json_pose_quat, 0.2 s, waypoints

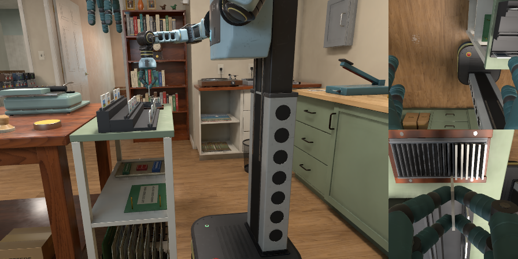R 388 -316 919, 0 1 -100, -100 0 0, 0, tips 19 -7 129, 19 6 130, -19 6 130, -19 -6 130. L 438 269 1114, 0 0 -100, 0 -100 0, 112, tips 19 66 131, 19 -66 131, -19 -66 131, -19 66 131. Base. Camera 293 964 1005, -9 -97 -24, -99 10 -2
{"right": {"position": [0.388, -0.316, 0.919], "rotation": [0.002, -0.708, 0.706, 0.004], "gripper": 0.000, "thumb": [0.019, -0.007, 0.129], "index": [0.019, 0.006, 0.130], "middle": [-0.019, 0.006, 0.130], "ring": [-0.019, -0.006, 0.130]}, "left": {"position": [0.438, 0.269, 1.114], "rotation": [0.000, 1.000, 0.000, -0.001], "gripper": 0.112, "thumb": [0.019, 0.066, 0.131], "index": [0.019, -0.066, 0.131], "middle": [-0.019, -0.066, 0.131], "ring": [-0.019, 0.066, 0.131]}, "base": [0.000, 0.000, 0.000]}

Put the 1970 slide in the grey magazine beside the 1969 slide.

{"right": {"position": [0.390, -0.353, 0.909], "rotation": [0.000, -0.708, 0.706, 0.000], "thumb": [0.019, 0.013, 0.117], "index": [0.019, -0.026, 0.106], "middle": [-0.019, -0.026, 0.106], "ring": [-0.019, 0.026, 0.106]}}
